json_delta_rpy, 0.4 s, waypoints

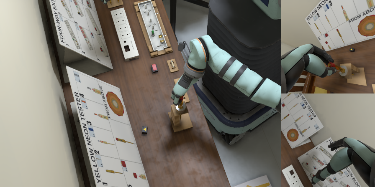R 518 -181 1167, 0 0 -100, 100 0 0, 81, tips 13 -10 103, 18 89 104, 3 90 105. L 525 173 996, 0 0 -100, -95 -33 0, 12, tips 13 -26 104, 20 -50 105, 6 -52 105. Base. Camera 922 689 2380, -19 -39 -90, -82 56 -7

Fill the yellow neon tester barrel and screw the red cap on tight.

{"right": {"position": {"x": -0.3, "y": 1.3, "z": 0.3}, "rotation": {"roll": 0.0, "pitch": -0.1, "yaw": 0.0}}, "left": {"position": {"x": -0.4, "y": 0.6, "z": -0.7}, "rotation": {"roll": 0.0, "pitch": 0.0, "yaw": -42.5}, "grip": 0.00, "thumb": {"thumb_x": 1.2, "thumb_y": -20.2, "thumb_z": -7.7}, "index": {"index_x": -1.9, "index_y": 9.8, "index_z": -3.3}, "middle": {"middle_x": -0.9, "middle_y": 9.5, "middle_z": -4.5}}, "base": {"forward": -0.2, "left": -0.8, "turn_left": 0.0}}
